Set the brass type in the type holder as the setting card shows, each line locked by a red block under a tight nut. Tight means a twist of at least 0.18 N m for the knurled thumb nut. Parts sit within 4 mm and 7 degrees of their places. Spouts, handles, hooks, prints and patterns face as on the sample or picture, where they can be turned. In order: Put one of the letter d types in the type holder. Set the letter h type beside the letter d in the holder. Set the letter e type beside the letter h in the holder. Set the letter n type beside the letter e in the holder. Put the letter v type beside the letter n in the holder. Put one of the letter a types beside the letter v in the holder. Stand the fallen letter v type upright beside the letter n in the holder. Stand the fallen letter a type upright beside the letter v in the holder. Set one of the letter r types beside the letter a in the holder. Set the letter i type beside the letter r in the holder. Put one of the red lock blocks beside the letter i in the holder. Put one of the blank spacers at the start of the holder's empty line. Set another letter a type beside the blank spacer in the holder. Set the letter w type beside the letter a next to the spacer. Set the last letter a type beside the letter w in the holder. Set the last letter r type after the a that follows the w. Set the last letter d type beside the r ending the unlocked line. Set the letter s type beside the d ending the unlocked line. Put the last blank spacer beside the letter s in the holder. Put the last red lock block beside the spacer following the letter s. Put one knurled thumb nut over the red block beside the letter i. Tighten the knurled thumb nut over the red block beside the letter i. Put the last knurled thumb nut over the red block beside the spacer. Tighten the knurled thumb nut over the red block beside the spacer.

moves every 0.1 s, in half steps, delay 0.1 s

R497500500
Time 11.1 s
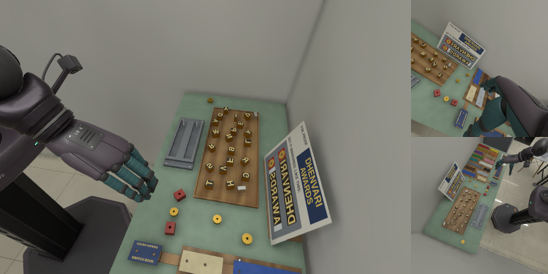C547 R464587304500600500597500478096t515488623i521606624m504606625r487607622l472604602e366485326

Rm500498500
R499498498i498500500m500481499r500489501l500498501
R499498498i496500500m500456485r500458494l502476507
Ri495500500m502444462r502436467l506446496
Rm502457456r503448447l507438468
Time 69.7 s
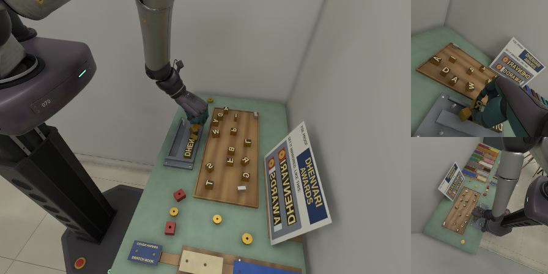C547 R495635393500600500597500478011t515528624i516564625m507544565r490541558l478541553e482505359

R492520506
hold
hold
hold
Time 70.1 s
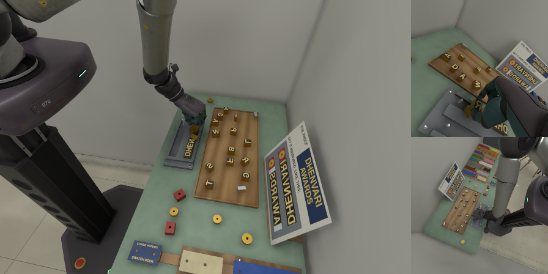C547 R494638394500600500598500482011t515528624i516564625m507544565r490542557l478541552e483508360

hold
R497504497498502501500
R497512497497504503500
R497522497
R495528497
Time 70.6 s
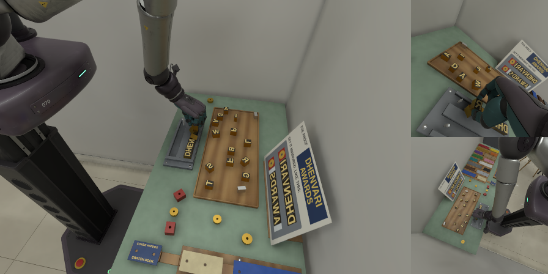C547 R494639394499600499598501481011t515529624i515565625m507544565r490542557l478541552e483509361

R496530498
R495530497
R496532495
R495534494e509534498
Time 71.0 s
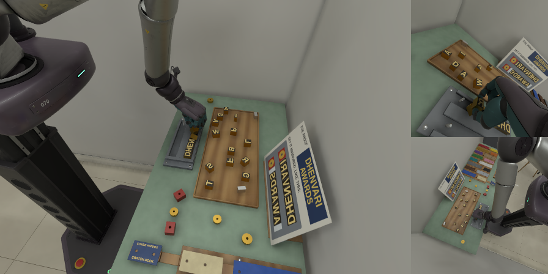C547 R494641394499600499598501480009t514532622i515568626m507544565r490542557l478541552e483511361

hold
hold
hold
hold
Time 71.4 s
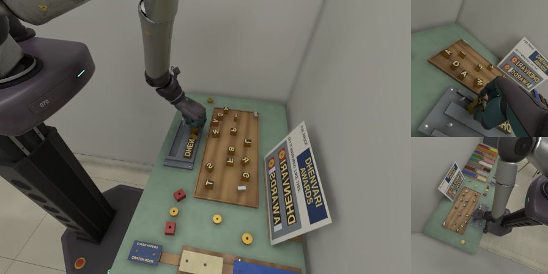C547 R494641394498600499598502480008t514533621i515568626m507544565r490542557l478541552e484511360

R497522493
R497512493
R497502493
R496494495
R496486495
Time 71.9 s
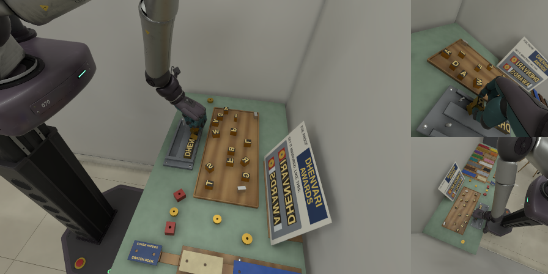C547 R494641393498600499598502480009t516532623i515567626m507544565r490542557l478541552e483510360

R495478497
R496470498
R499468498t500507499i501493499
R499474498500500500500
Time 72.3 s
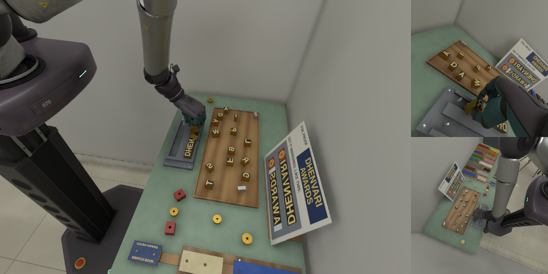C547 R494637393499600499598501480011t515529624i516565625m507544564r490542557l478541552e482507360

R499480498
hold
hold
hold
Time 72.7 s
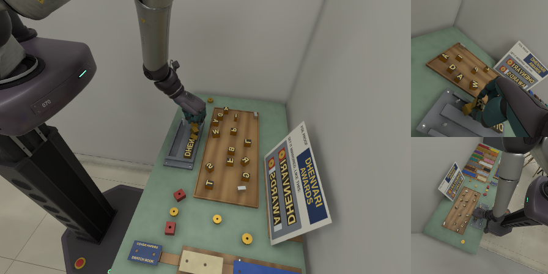C547 R494635393498600499598501480010t515529624i516565626m507544564r490542557l478541552e482504359

hold
R499486498t501509497
R501478494t501510497m500501499r500500499
R509478485500500497500i501492498l500501499
R520490474501500494500t500509498
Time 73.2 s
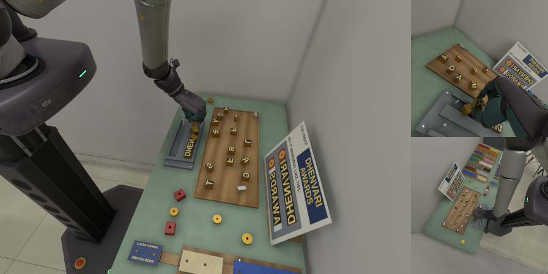C547 R494632393499600499598501480010t515530624i516566626m507545564r490542557l478541552e481502358

R537508457500500490500
R551524443500500487500
R558536432499500486500e517542458
R560542428497498484500
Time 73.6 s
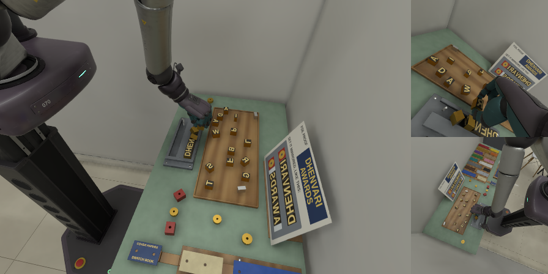C547 R502635385505600498598495480010t515530624i516566626m507545564r490542556l478542551e482505354

R552544437499498486500
R541544449498500488500
R524540470499500493500
R512532483
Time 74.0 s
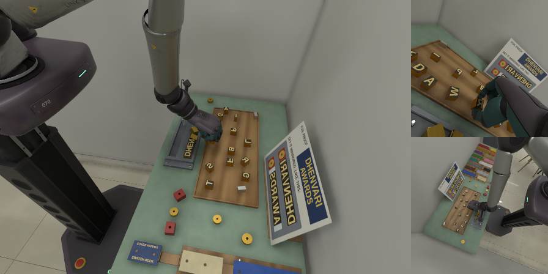C547 R510642376511599497597489481010t515530624i516566626m507545564r490542556l478542551e485513348

R503520495
hold
hold
hold
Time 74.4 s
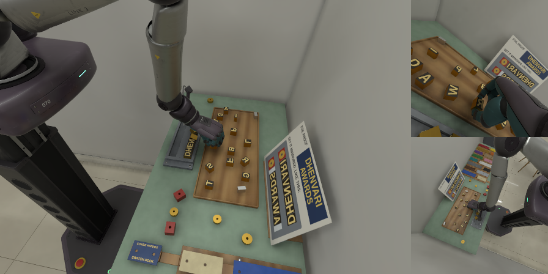C547 R511645375512599497597488481010t515530624i516566626m507545564r490542556l478542551e485515349

hold
R497506497500502497500
R497514497
R497516497500502497500
R499512498
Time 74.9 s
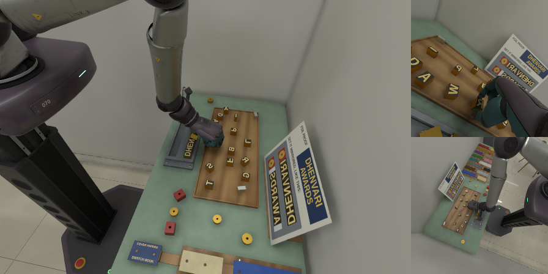C547 R511647375513599497597487480010t515530624i516566626m507545564r490542556l478542551e486517349

R497508500
hold
hold
Rt502509497i500492498m500500499r499501499
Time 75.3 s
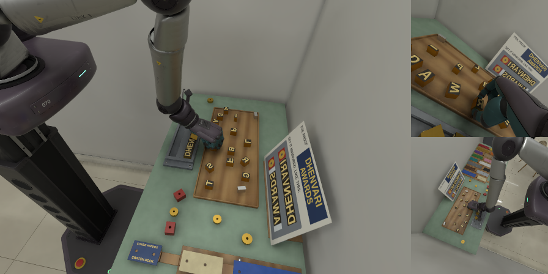C547 R511648375513599497597487480010t515530624i516566626m507545564r490542556l478542551e486519349

hold
hold
Rt500504499i501496499
Rt499500500i501500500m500500501r501499500
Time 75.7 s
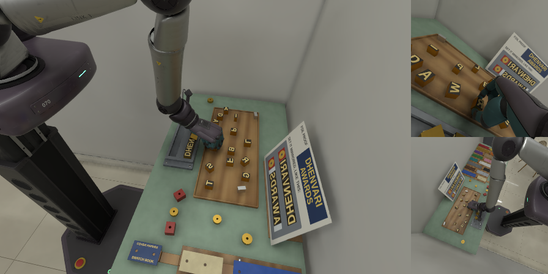C547 R511648375513599497597487480011t516530624i515566626m507545563r489543556l478542551e486519349

Rt499498500i500502500
R499494498i500501500
R499482498t500497500i500503500
R497470500t500493501i500506500m500499502r500499502l500499501
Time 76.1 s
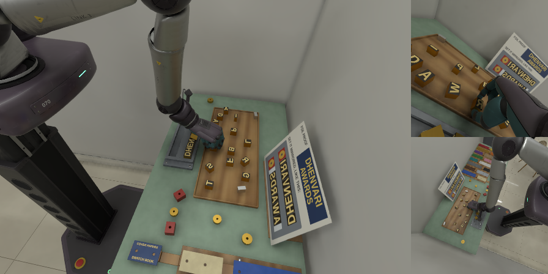C547 R511648375513599497597486480014t515528624i515568626m507545564r490542556l478542551e486518349

R496456501496502501500m500499505r500499506l500498504
R493450503488502504500t500495500m500498507r499500505l501498506
R489452509478502508500i500500499m500499507r499499503l501499504
R484460513469502512500m500500505r500500502
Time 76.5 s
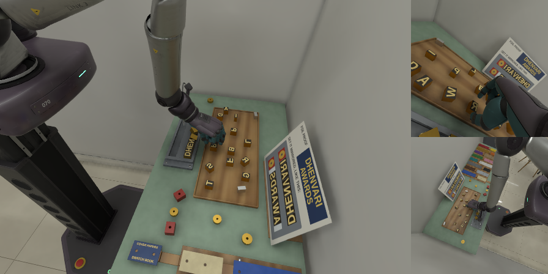C547 R510640376511599492597487480022t515522624i515573626m507543570r490541561l478540556e484511352

R480468519460504514500m499500503r500500502l500500502e484468575
R474474521457504517500m499500502r500501503
R469480525453504518500r500500502
R465484526453502518500r500500502l500500502
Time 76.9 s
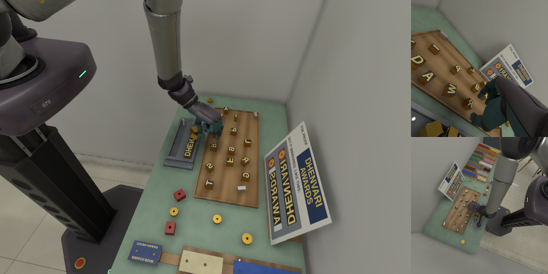C547 R506636378503595469598491480022t515521624i515573625m506543574r490542564l478540558e481506364

R463488527451502519500
R462492526451502519500r500499501l501500501
R462496526451502519500r500499501l501499501
R463502525453500518500
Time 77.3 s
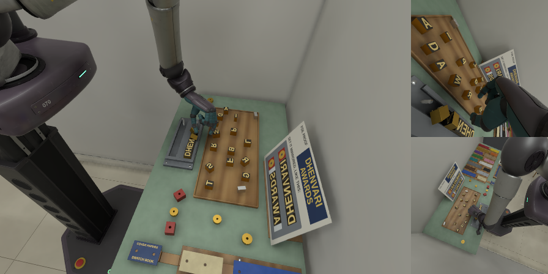C547 R500634382493583445598496481022t515521624i515573625m506543574r490541565l479540559e479510377

R466506525453500518500
R466512522454500517500
R471516518459500516500
R477522513464498513500
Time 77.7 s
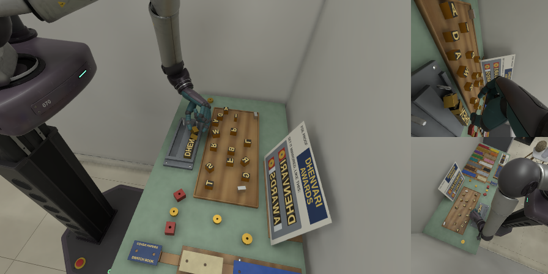C547 R495635385486565425598501482022t515521624i515573625m506543574r490540566l479539560e477519388

R483526508475498510500
R490528503484498505500
R496522501
hold
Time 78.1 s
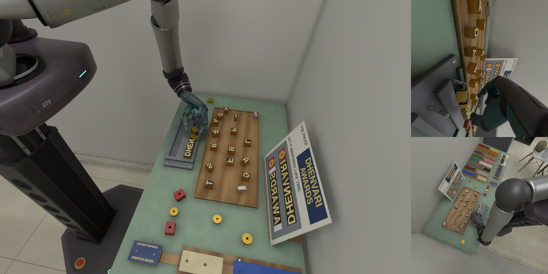C547 R493639386484555418598503483022t515521624i515573625m506543574r490540566l479539560e475527393

hold
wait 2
R497508500501502502500
R497520500
R497528500
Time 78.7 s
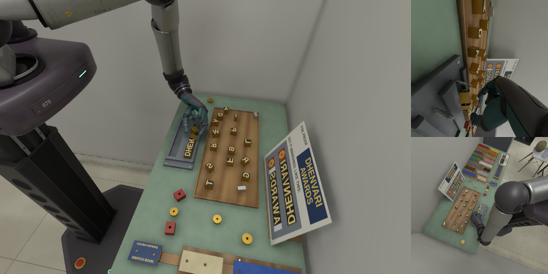C547 R493640386483555418598503482022t515521624i515573625m506543574r490540566l479539560e475529393

R497530500t500504500i500496500
R497524500
R497516500
Rt500503500i500496500
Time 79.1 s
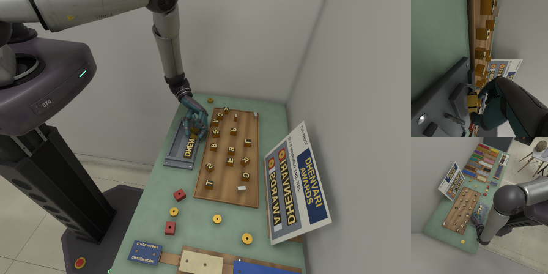C547 R493645386483555418598504482017t515525624i515570625m506543574r490540566l479539560e475533394

Rt500503500
R499500498i500496500
Rt500503500i500496500
Rt500499500i499500500
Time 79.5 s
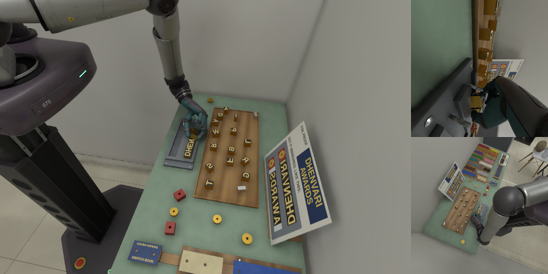C547 R493646386483555418598504482014t515527624i515567625m506543574r490540566l479539560e475534394

Rt500503499i500496499l500500499
Rt501508498i501492498m501500497r500500497l501500497
R497494500
R497490500m500500497r500500497
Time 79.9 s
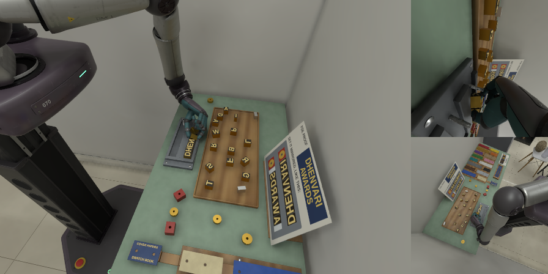C547 R493646386483555418598504482012t515528624i515566625m506543572r490540564l479539558e475534394

R497486500m500500497r500500497l501500497
R499480498i501492498m500500497
R497478497m500500497r500500497
R497476497m500500497r500500497l500500498
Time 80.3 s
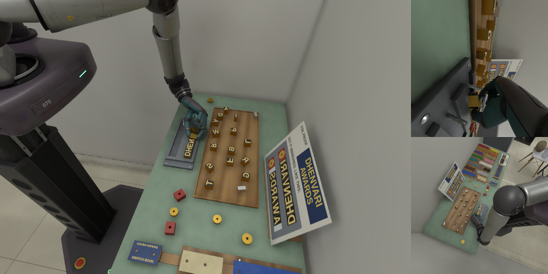C547 R493644386483555418598504482011t516529624i516565625m507543569r490540561l480539555e475531394

R496476498
Rm500500497r500501497l500501498
hold
R499496498
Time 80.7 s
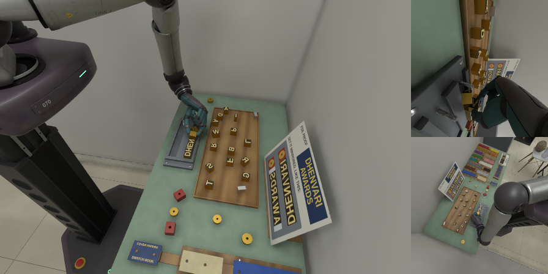C547 R493641386483555418598504482010t516529624i516565625m507543565r491540558l479539553e475529393

Rt499507499m500501498r499501499l500501499
hold
hold
R497484500t500508498m500501499r500501499l500501499
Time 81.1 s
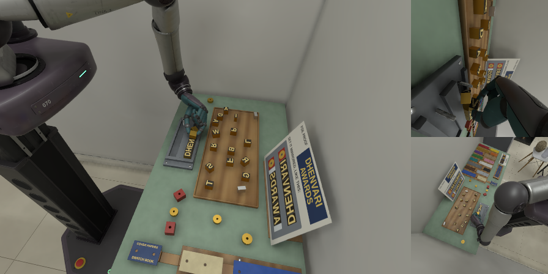C547 R493640386483555418598504482011t515529624i516565625m507544563r490541557l479541552e475529393

R496472498
R494458492506500498500
R493456485513500497500
R487462472526502494500
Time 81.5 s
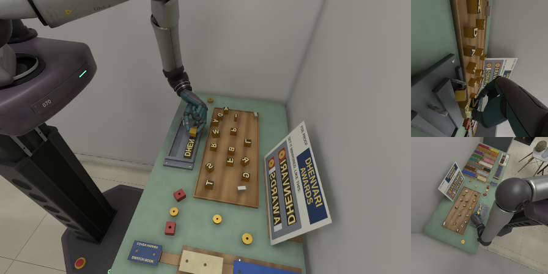C547 R493635385483557420598503482011t515529624i516565625m507545562r490542556l478542551e476523391

R483472463535502492500
R477482452544502490500
R473488445546502491500
R469492440548502489500
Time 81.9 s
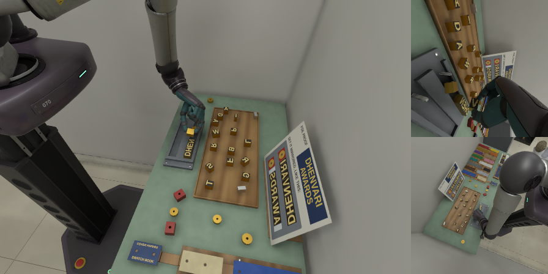C547 R490633379486574434598503482011t515529624i516565625m507545562r490542556l478542551e478511381

R470496437548502489500
R468500436551502490500
R467504434551502490500
R466506432551502490500e514484396
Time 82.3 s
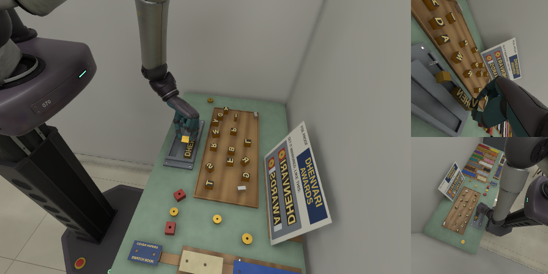C547 R486633370491590457598502482011t515529624i516565625m507545562r490542556l478542551e479503367

R464508434549502491500e513498386
R466510432548502489500e514512371
R466512432551500490500
R467512434550500488500
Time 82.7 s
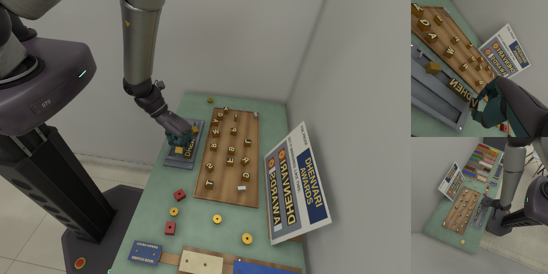C547 R481635360496598483598501481011t515529624i516565625m507545562r490542556l478542551e482503347

R466512435552500488500
R467516437551500490500
R468518438551500490500
R469522440550500488500
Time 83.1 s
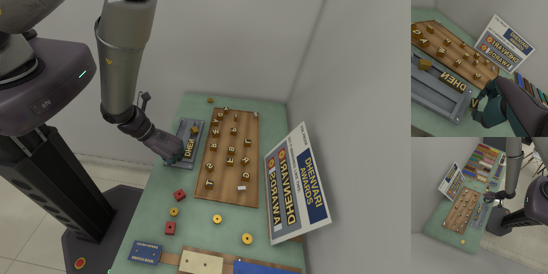C547 R476638350501599512598501481011t515529624i516565625m507545562r490542556l478542551e478510320

R472524443550500488500
R473526450545500489500
R477528459539498491500
R483530473528498493500
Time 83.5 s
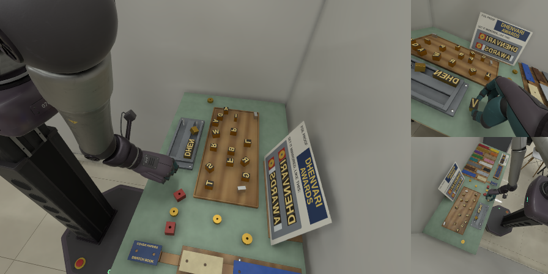C547 R472642343507593537598500481011t515529624i516565625m507545562r490542556l478542551e467518295

R489530483519498495500
R494522492
hold
hold
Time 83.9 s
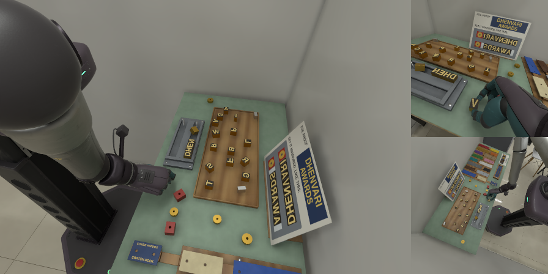C547 R471646341509589544598500481011t515529624i516565625m507545562r490542556l478542551e462524289

hold
hold
Rt502508498i500494499r500501500
hold
R500498503
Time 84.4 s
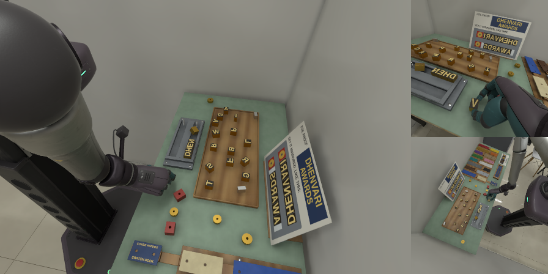C547 R471646341509589544598500481011t515530624i515566625m507545562r490543556l478542551e462524289

Ri501491498
hold
hold
R497506500511498494500
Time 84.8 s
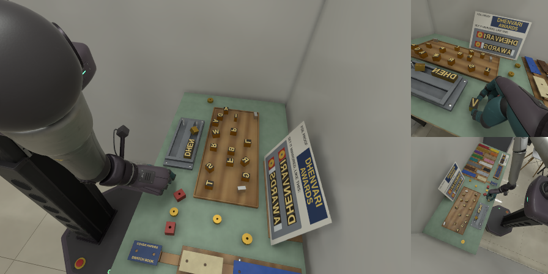C547 R471646341509589544598500481011t516530624i515565625m507545562r490543556l478542551e462524289

R494514499520498489500
R493518498520498489500
R496514498
R497510500
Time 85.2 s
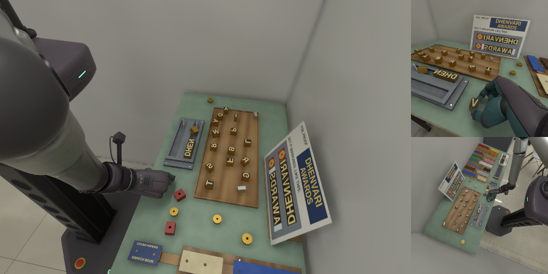C547 R471649341512584552598497482011t516530624i515565625m507545562r490543556l478542551e458530284

R498506501
Rt499508498
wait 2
Rt500504499i501496499
Rt501500500i500499500
Rt500498500i500502500
R498498501t500499500i500501500
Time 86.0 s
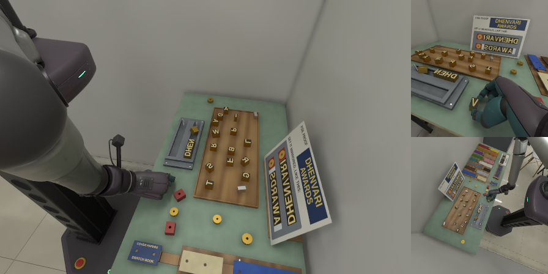C547 R471649341513584553598496482012t516529624i515566626m507545562r490543556l478542551e458530284

R498486501t500497500i500503500
R498474501t500496500i500504500m500500501
R500458500497500500500t499495500i500504500m500499505r500498504l501498503
R500452503494500502500i500503500m500499506r500499504l500498505
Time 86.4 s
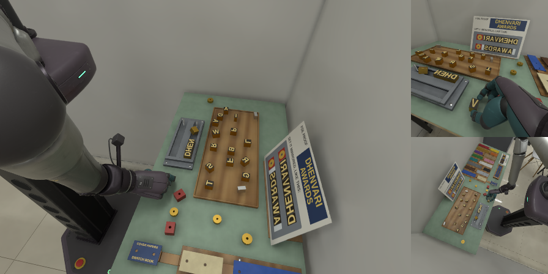C547 R471647341513584553598496482017t516525624i515570625m507545563r490543556l478541551e458527284

R503452503487500503500m500500506r500498507l500499504
R505460506478498505500t500499500m500500506l500499502
R508468509468496505500t500499500m500500505r500499505l500500502
R507476512461496509500m500499504r500500502
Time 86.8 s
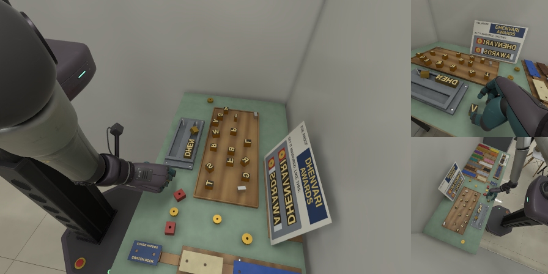C547 R471640341511588546598497483020t515523624i515572626m507544571r490540563l478539555e462517290

R504482515456496510500m500500502r500500502
R501488514454496509500m500500502l501500502
R499496514455494508500
R496506514458494508500
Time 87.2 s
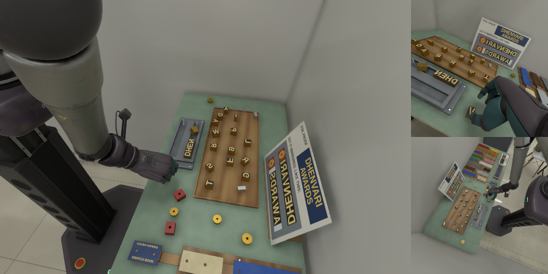C547 R472638343505597523599498486021t515522624i515572626m507544574r490540565l479539558e472511305

R494514512464496506500l500500502
R495518509471498505500
R495524507480498504500
R497524503
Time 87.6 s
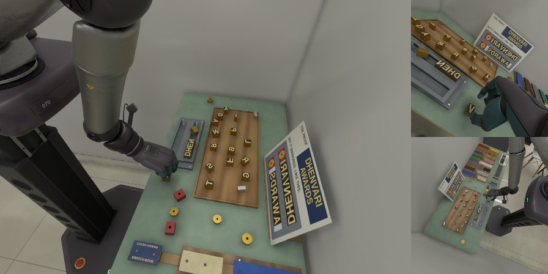C547 R472640344501600504599499489021t515522624i515572626m507544574r490540566l479539560e479513318

R497520500493500501500
R497510500497500500500
R497504500
hold
